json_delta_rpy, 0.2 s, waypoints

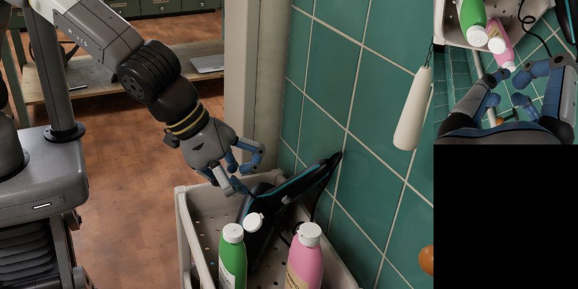R 350 412 1116, 24 52 -82, 20 80 57, 6, tips 0 0 123, 19 0 91, 0 19 91, -19 0 91. Camera 843 204 1543, -79 27 -54, 32 95 0

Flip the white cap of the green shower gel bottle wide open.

{"arm": {"position": {"x": -10.0, "y": -21.6, "z": 38.7}, "rotation": {"roll": -0.2, "pitch": 0.1, "yaw": 0.0}, "thumb": {"thumb_x": 0.0, "thumb_y": -0.1, "thumb_z": -0.5}, "index": {"index_x": -0.1, "index_y": 0.0, "index_z": 0.5}, "middle": {"middle_x": 0.0, "middle_y": 0.2, "middle_z": 0.3}, "ring": {"ring_x": 0.1, "ring_y": 0.0, "ring_z": 0.5}}}
